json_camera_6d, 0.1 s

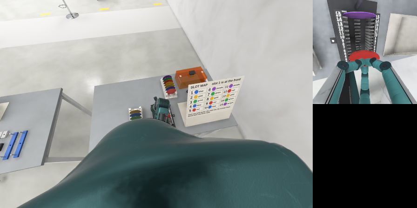R 52 85 812, 34 41 85, 89 15 -43, 0, tips 0 -7 151, 6 3 152, -8 5 152. Base. Camera 1719, 0 -45 -89
{"arm": {"position": [0.052, 0.085, 0.812], "rotation": [0.299, -0.902, 0.312, 0.891, 0.146, -0.430], "gripper": 0.000, "thumb": [0.000, -0.007, 0.151], "index": [0.006, 0.003, 0.152], "middle": [-0.008, 0.005, 0.152]}, "base": [0.000, 0.000, 0.000]}

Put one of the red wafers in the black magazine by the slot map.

{"arm": {"position": [0.052, 0.098, 0.836], "rotation": [0.297, -0.904, 0.308, 0.892, 0.148, -0.428], "gripper": 0.000, "thumb": [0.000, 0.003, 0.145], "index": [-0.008, -0.005, 0.142], "middle": [0.006, -0.003, 0.142]}, "base": [0.000, 0.000, 0.000]}
